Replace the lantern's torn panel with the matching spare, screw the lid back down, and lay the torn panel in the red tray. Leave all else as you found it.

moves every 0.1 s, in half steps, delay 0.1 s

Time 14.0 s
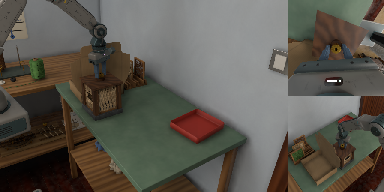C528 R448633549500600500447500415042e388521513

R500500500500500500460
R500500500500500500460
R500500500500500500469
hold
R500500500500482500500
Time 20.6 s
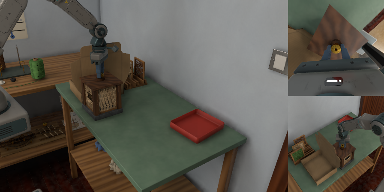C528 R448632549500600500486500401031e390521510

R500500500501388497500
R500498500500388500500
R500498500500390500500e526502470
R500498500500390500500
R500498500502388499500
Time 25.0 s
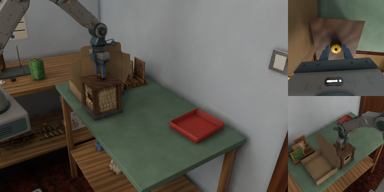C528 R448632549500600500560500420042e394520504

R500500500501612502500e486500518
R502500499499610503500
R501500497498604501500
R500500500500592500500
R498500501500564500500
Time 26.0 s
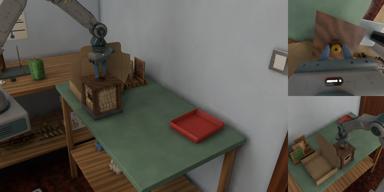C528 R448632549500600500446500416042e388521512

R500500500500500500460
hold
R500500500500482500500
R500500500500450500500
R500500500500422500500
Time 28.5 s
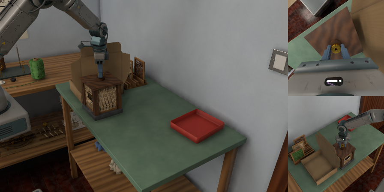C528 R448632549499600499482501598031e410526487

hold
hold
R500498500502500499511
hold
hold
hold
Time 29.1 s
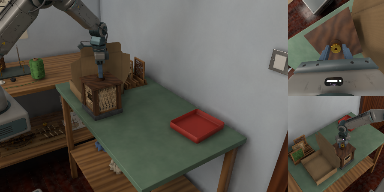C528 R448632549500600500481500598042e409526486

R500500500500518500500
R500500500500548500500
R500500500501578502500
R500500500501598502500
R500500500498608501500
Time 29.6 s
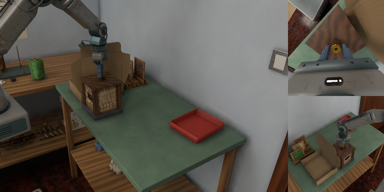C528 R448632549500600500513500599042e407525488

R500500500498610501500
R500500500500612500500
R500500500501612502500
R500500500501610502500
R500500500498610501500
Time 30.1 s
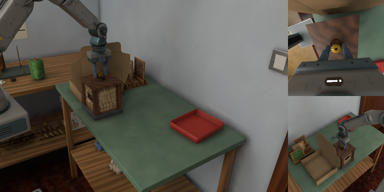C528 R448632549500600500591500540042e401522496

R500500500498612501500e483496522
R500500500500612500500
R502500499501610502500
R500500500501610502500
R500500500498612501500
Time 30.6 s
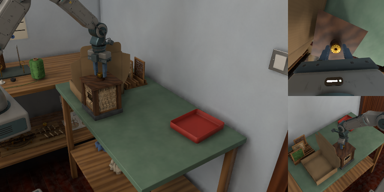C528 R448632549500600500582500442042e396520502

R500500500498612501500
R500500500501610502500
R500500500501610502500
R499500498500604500500
R500500500500592500500
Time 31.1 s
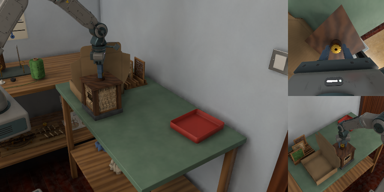C528 R448632549500600500492500400042e390520509

R500500500500564500500
R502500499500530500500
hold
hold
R500500500500498500460
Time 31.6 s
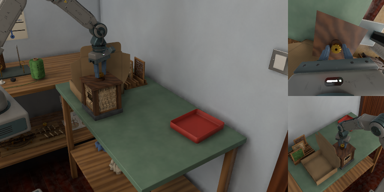C528 R448632549500600500446500416042e388521512

R500500500500500500460
R500500500500500500469
hold
R500500500500482500500
R500500500500452500500
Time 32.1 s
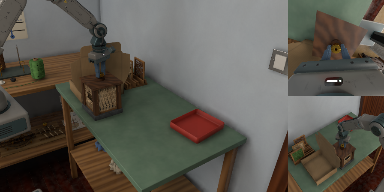C528 R448632549500600500447500415031e388521512

R500498500500422500500
R500498500500402500500
R500498500499392498500
R500498500499388498500
R499498498500388500500
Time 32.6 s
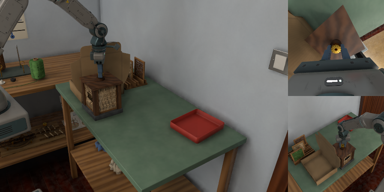C528 R448632549500600500516500401031e392520507

R499498498500390500500
R499498498501390497500
R499498498501388497500
R499498498499388498500
R499498498499388498500
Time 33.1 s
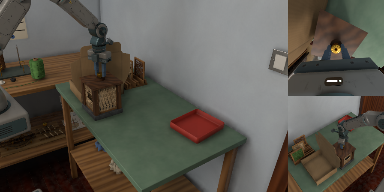C528 R448632549500600500593500464031e397521501

R499498498499390498500
R499498498499390498500
R499498498501388497500
R499498498502388499500
R500498500502388499500
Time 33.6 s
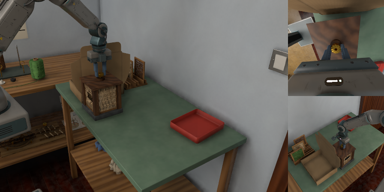C528 R448632549500600500579500562031e403522494

R500498500502390499500
R500498500502396499500
R500498500502408499500
R500498500502436499500
R500494500500470500500
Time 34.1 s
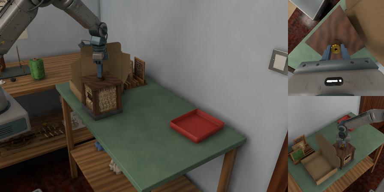C528 R448632549500600500494500600031e409525487

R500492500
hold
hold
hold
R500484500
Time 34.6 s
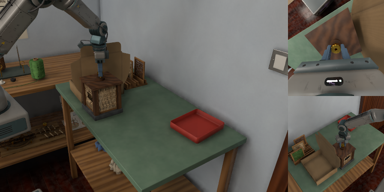C528 R448631549499600500481500598031e409525486

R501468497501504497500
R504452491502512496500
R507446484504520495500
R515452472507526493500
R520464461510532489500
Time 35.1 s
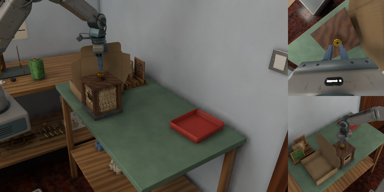C528 R449620547503600502491498600008e404521483

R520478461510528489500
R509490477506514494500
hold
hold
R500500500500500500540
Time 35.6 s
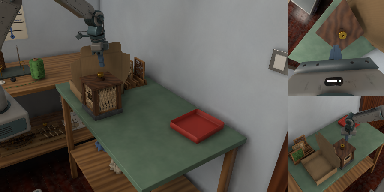C528 R452616540510599507506493600000e397515478

R500500500500500500540
R500500500500500500540
R500500500500500500513
R498502501
R495510510498506504500
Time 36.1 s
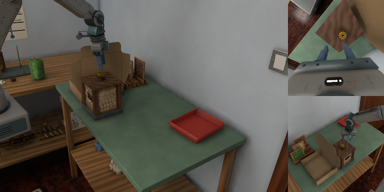C528 R452616540510599507506493600052e397515478

R489520521495510508500
R484532534493516511500
R482542540491518513500
R486548530493514511500
R492548517497508507500
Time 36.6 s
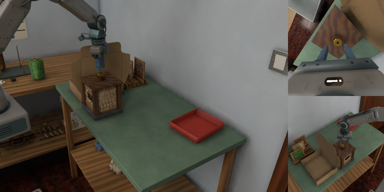C528 R449624548502600501518499598052e402520485

R496540505
R498530501
R500516500
hold
hold
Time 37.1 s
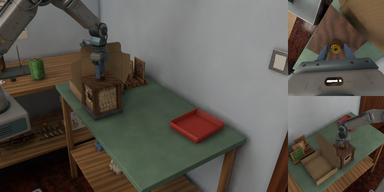C528 R448632549500600500521500598052e407524489

R500498500500500500460
R500500500500500500460
R500500500500500500460
R499500498500500500490
R499500498500500500490
R500500500500500500490
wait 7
R500502500
hold
hold
R500502500500470500500
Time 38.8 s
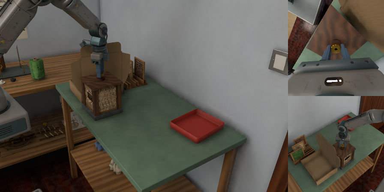C528 R448632549500600500521500598031e407524489

R500502500500442500500
R500500500500430500500
R502500499502432499500
R500496500502456499500
R499494498500482500500
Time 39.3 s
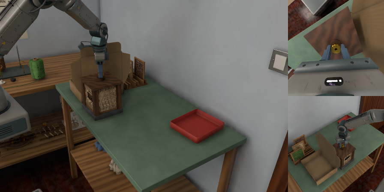C528 R448632549500600500476500597032e410526486

R499492498
hold
hold
R500494500502470499500
R500500500502442499500
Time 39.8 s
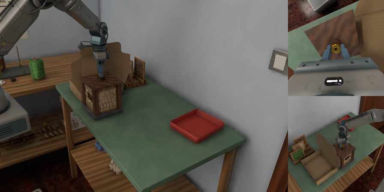C528 R448631549500600500468500595031e410526485

R502502499500432500500
R500500500499436498500
R500500500500460500500
R500500500500486500500
hold
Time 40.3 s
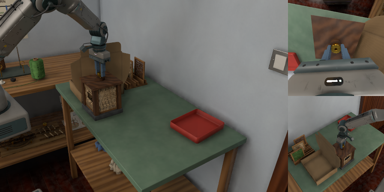C528 R448632549500600500426500567031e414529482

hold
R499484498
R499468498502502499500
R501454494502510499500
R505452490503518498500
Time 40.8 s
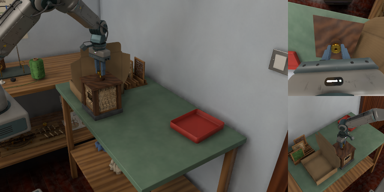C528 R448628549500600500426500567031e413527481

R512456481506528494500
R513462473507534493500
R516472466508536490500
R519480462510536489500
R519488459510536489500
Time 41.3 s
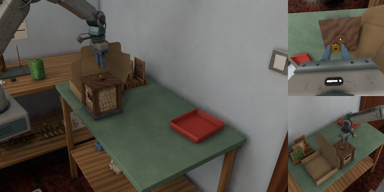C528 R451618543507600505446500584031e404519476

R521494458512536490500
R521502458512534490500
R521506458511534488500
R521510458512536490500
R519514459512536493500
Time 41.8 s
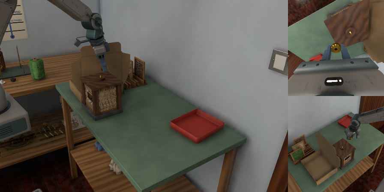C528 R456617532520597511476494597031e394513471

R521520458511536495500
R519526459510536496500
R516530462509538499500
R514532463508538502500
R514534465509538504500
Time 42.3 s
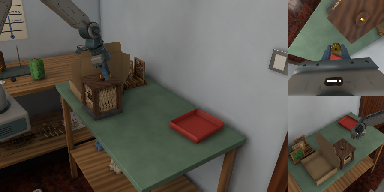C528 R461623521528595513509484598031e392512471

R514536465509538504500
R511540469509538504500
R511542472509536504500
R510542475509536504500
R508544476508538505500
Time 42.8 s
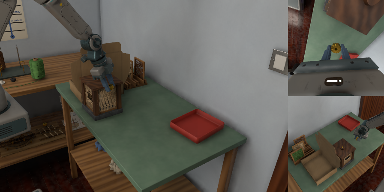C528 R465633513529595511543477587031e396514473

R508546479509538506500
R507546481509536506500
R507546481508536509500
R503546482505536511500
R502546485504536514500
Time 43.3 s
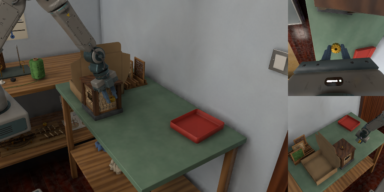C528 R467646507527596509571474565031e404520477

R501546487502536515500
R500546488503534517500
R501546490502534518500
R499546491501534516500
R497546492501536516500
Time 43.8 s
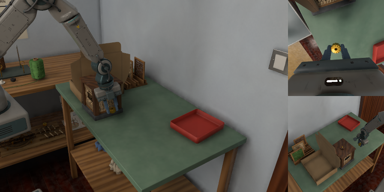C528 R467659503515599504592485537031e413528479

R497546495500536514500
R498546494500534514500
R500546496499534513500
R500546496498532508500
R499544498499526506500
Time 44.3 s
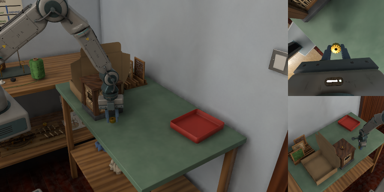C528 R467671502502600501600498505031e422538483

R497542499499518503500
R500538500
R500530500500502500500
R500516500
hold
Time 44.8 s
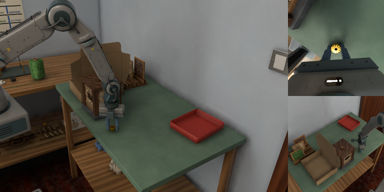C528 R467682501500600500600500491031e427546486

hold
R500508500500500500519
hold
hold
R500500500
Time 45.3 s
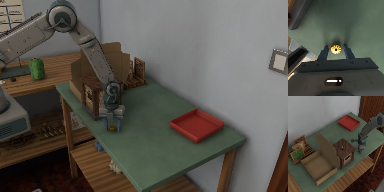C528 R466683501500600500600500491050e427547486

R500488500
R500468500
R500446500501502497500
R500430500503506493500
R502420503505514490503
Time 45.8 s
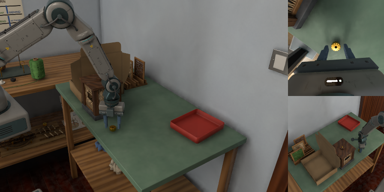C528 R467677501500600500600500490050e424542485

R503414508510520482500
R503414512511522476504
R500412514512524474500
R497410521512526478506
R492404529513528483500
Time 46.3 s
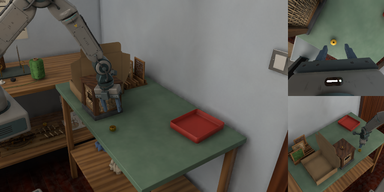C528 R467654504519598507595484472057e409524483

R485404540512528490505
R478408552512528497500
R471418563513528506500
R464430575514528510500
R459444585515528512500
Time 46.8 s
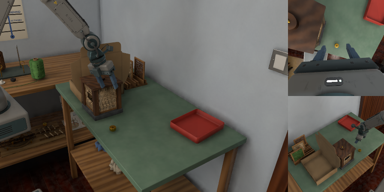C528 R462629516529595511582482447068e388511486

R455458594516526514500
R455474594516526511503
R457490593515526505500
R463498580513522501500
R472504560510514501500
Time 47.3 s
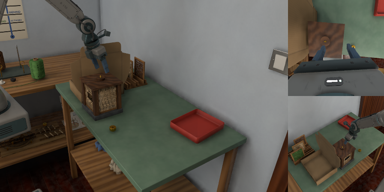C528 R451620540524595518567497426071e379509492

R485506533504508500500
R494504513
hold
hold
hold
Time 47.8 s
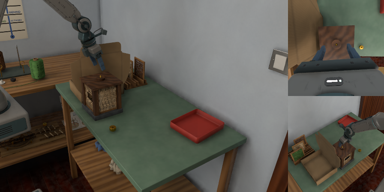C528 R447620549526595520561500421071e377509496

hold
R503516501
R505536504
R506556506
R506564506
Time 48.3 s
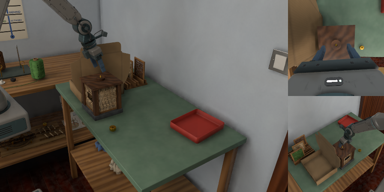C528 R448624549526595520561500421071e379511498

R504556502
R503540501
R502520499
R499506498
hold
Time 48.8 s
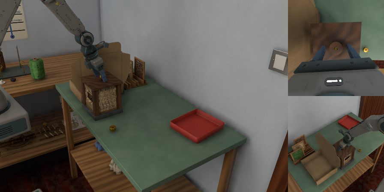C528 R449636550526595520561500421071e386515503

R500500500500500500460
R500500500500500500460
R500500500500500500460
R500500500500500500490
R500500500500500500490
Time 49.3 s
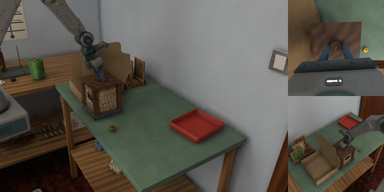C528 R449636550526595520561500421043e386515503

R500500500500500500490
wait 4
R500480500
R500462500
R500448500
R500446496
R499452472
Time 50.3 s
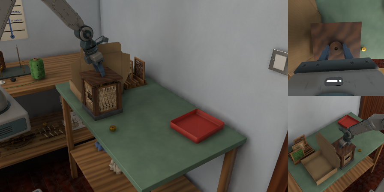C528 R449628550526595520561500421043e383513500

R502460447500502500500
R523476424500506500500
R548492415500508500500
R569508419500508500500
R578520425500508500500
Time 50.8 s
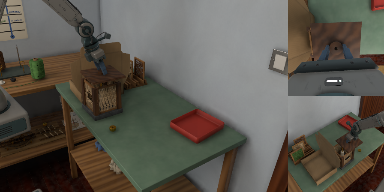C528 R455622533527594519558500419043e380509491

R581532433500508500500
R583540441500508500500
R584548449500508500500
R581556456499508498500
R578564463499508498500
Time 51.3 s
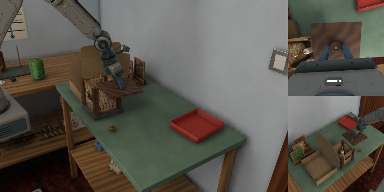C528 R477632516527595517552500415043e397516487

R575570469500508500500
R571576477502508499500
R566582484502508499500
R556590495499508498500
R549594502499508498500
